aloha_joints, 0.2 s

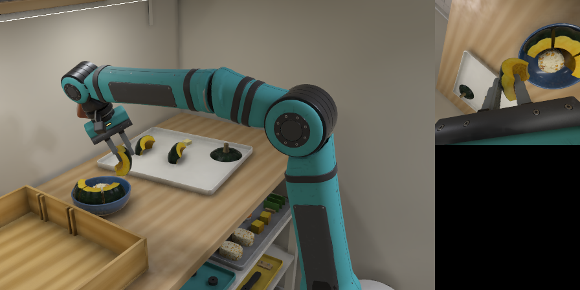R joints -17 8 87 -16 100 40, 677 120 150, -16 -34 -93, 37 85 -38, 24. Base. Camera -240 724 668, 63 -66 -42, -72 -69 1
[-0.292, 0.138, 1.517, -0.288, 1.739, 0.691, 0.22, 0.000, 0.000, 0.000]

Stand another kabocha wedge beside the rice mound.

[-0.297, 0.142, 1.532, -0.294, 1.726, 0.710, 0.21, 0.000, 0.000, 0.000]
